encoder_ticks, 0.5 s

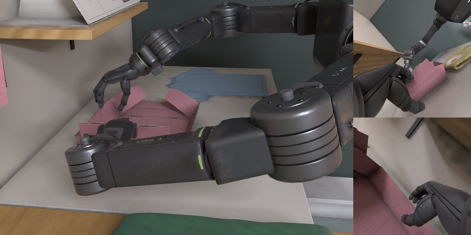R joints 85 29 -93 93 40 -55 66, 636 -39 72, 23 7 -97, 94 25 24, 36, tips 13 14 105, 18 64 105, 4 64 105, -11 64 102, -23 65 92. L joints 77 59 -94 74 -8 70 75, 520 225 77, 3 -67 -74, -3 74 -67, 55, tips 12 -5 104, 18 -73 106, 4 -74 106, -10 -74 102, -23 -76 91. Torso joints 617. Base. Camera 326 925 429, 13 -92 -37, -99 -14 -1
3016,2383,989,3106,2503,1419,2799,36,13,14,105,18,64,105,4,64,105,-11,64,102,-23,65,92,2920,2725,974,2893,1958,2842,2905,55,12,-5,104,18,-73,106,4,-74,106,-10,-74,102,-23,-76,91,617,0,0,2048

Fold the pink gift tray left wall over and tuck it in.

3014,2292,1001,2978,2524,1309,2860,37,12,15,105,18,64,105,4,64,105,-11,64,102,-23,65,92,2920,2725,974,2893,1958,2842,2905,56,12,-5,104,18,-74,106,4,-74,106,-10,-74,102,-23,-76,91,616,0,0,2048
